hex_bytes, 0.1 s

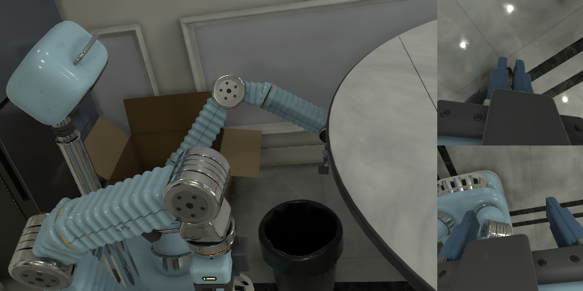R -87 565 414, 0 100 0, -12 0 -99, 94. L 240 970 1111, 18 98 12, 61 -2 -79, 11. Camera 1283, -10 57 82, 98 17 0

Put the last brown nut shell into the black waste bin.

80080080080080080000071D8247517E78158BBE9E
